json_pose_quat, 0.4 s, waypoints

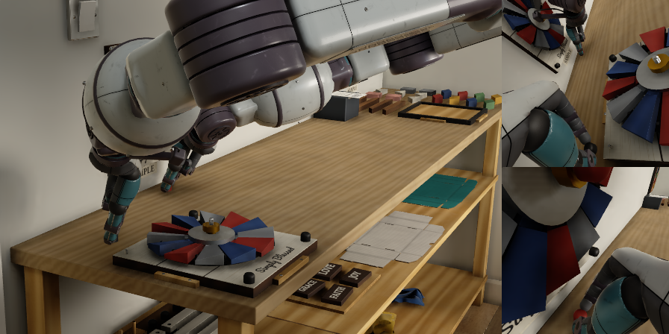R 878 95 22, 43 21 -88, 48 -88 3, 4, tips 24 40 154, 24 75 155, 9 54 86. L 635 449 63, 18 12 -98, -71 71 -4, 2, tips 21 -42 154, 24 -74 155, 9 -54 85. Base. Camera -402 1255 531, 65 -72 -27, -74 -67 2
{"right": {"position": [0.878, 0.095, 0.022], "rotation": [0.049, -0.938, -0.242, -0.244], "gripper": 0.004, "thumb": [0.024, 0.040, 0.154], "index": [0.024, 0.075, 0.155], "middle": [0.009, 0.054, 0.086]}, "left": {"position": [0.635, 0.449, 0.063], "rotation": [0.108, -0.383, 0.917, 0.022], "gripper": 0.002, "thumb": [0.021, -0.042, 0.154], "index": [0.024, -0.074, 0.155], "middle": [0.009, -0.054, 0.085]}, "base": [0.000, 0.000, 0.000]}

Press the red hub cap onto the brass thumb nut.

{"right": {"position": [0.879, 0.095, 0.019], "rotation": [0.049, -0.938, -0.242, -0.243], "gripper": 0.000, "thumb": [0.024, 0.045, 0.153], "index": [0.024, 0.071, 0.154], "middle": [0.009, 0.054, 0.085]}, "left": {"position": [0.633, 0.451, 0.057], "rotation": [0.105, -0.383, 0.918, 0.023], "gripper": 0.000, "thumb": [0.022, -0.046, 0.152], "index": [0.025, -0.070, 0.154]}}
